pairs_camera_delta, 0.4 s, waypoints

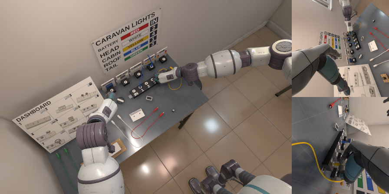R 79 -160 1221, -41 -38 83, -86 45 -21, 0, tips 23 44 134, 27 68 136, 8 56 78. L -205 60 833, -49 4 87, -54 77 -34, 119, tips 21 14 152, 30 -130 154, 6 -130 154. Base. Camera 1911, 0 -40 -92

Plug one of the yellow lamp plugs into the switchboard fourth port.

R: position x=+4 y=+3 z=+12 rotation rx=+0.0 ry=+0.2 rz=+0.0 grip=+1 thumb thumb_x=+4 thumb_y=+22 thumb_z=-12 index index_x=+4 index_y=-20 index_z=-13 middle middle_x=+0 middle_y=+0 middle_z=+0 | L: position x=+0 y=-1 z=+1 rotation rx=-0.1 ry=+0.0 rz=+0.0 thumb thumb_x=+0 thumb_y=+0 thumb_z=+0 middle middle_x=+0 middle_y=+0 middle_z=+0 | base forward=+0 left=+0 turn_left=+0.0
